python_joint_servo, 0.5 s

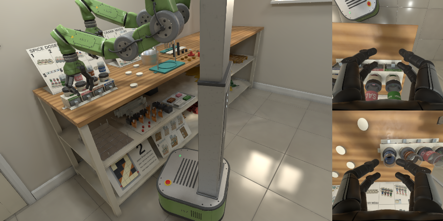R joints -23 12 63 40 116 153 69, 540 3 1061, 0 1 -100, 33 94 1, 36, tips 19 -26 146, 18 26 146, -18 26 146, -18 -26 147. L joints 5 -19 74 50 49 -133 -66, 489 236 959, 0 0 -100, 34 94 0, 48, tips 18 32 146, 18 -32 146, -18 -32 146, -18 32 147. Torso joints 806. Base. Camera -243 852 1333, 36 -77 -53, -92 -37 -9
right.servo_j([-0.408, 0.204, 1.099, 0.703, 2.027, 2.668, 1.199])
right.gripper.move(0.036)
right.move_thumb(0.019, -0.026, 0.146)
right.move_index(0.018, 0.026, 0.146)
right.move_middle(-0.018, 0.026, 0.146)
right.move_ring(-0.018, -0.026, 0.147)
left.servo_j([0.094, -0.337, 1.300, 0.874, 0.856, -2.317, -1.154])
left.gripper.move(0.048)
left.move_thumb(0.018, 0.032, 0.146)
left.move_index(0.018, -0.032, 0.146)
left.move_middle(-0.018, -0.032, 0.146)
left.move_ring(-0.018, 0.032, 0.147)
torso.move(0.806)
base.move(0.000, 0.000, 0.000)

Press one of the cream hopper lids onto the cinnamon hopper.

right.servo_j([-0.385, 0.172, 1.130, 0.700, 2.038, 2.656, 1.169])
right.gripper.move(0.038)
right.move_thumb(0.019, -0.029, 0.147)
right.move_index(0.018, 0.029, 0.147)
right.move_middle(-0.018, 0.029, 0.147)
right.move_ring(-0.018, -0.029, 0.147)
left.servo_j([0.072, -0.352, 1.292, 0.895, 0.854, -2.314, -1.134])
left.gripper.move(0.049)
left.move_thumb(0.018, 0.033, 0.146)
torso.move(0.809)
